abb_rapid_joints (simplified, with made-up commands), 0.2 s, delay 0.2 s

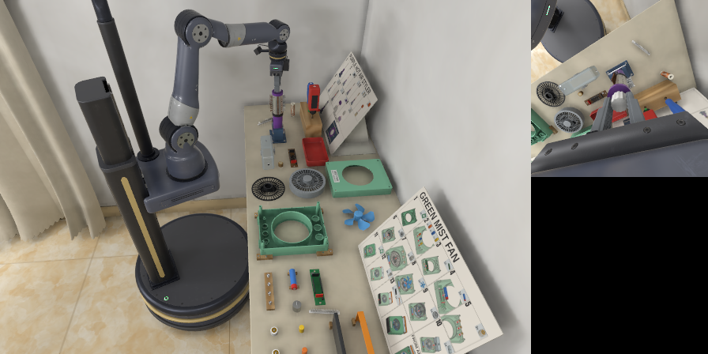R joints -10 24 76 1 81 -137, 498 77 1012, -1 1 -100, 55 83 0, 26. Torso joints 425. Base. Camera -98 -1127 1764, 29 67 -68, 90 -43 -3
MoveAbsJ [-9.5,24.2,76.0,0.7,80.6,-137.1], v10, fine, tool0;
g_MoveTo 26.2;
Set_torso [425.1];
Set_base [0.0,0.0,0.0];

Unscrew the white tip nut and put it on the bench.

MoveAbsJ [-9.6,23.9,75.9,0.5,80.7,-164.0], v20, fine, tool0;
g_MoveTo 17.6;
